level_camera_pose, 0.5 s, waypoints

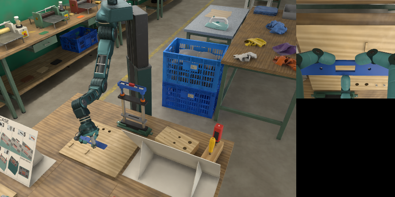R -339 1012 974, 0 100 0, -54 0 84, 43, tips 0 -29 136, 24 14 136, -29 17 137. Base. Camera 1166, -1 59 81, 100 2 0
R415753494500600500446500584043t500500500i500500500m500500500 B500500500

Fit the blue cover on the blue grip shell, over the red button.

R415723494500600500446500584028t500502499i497498498m507496497
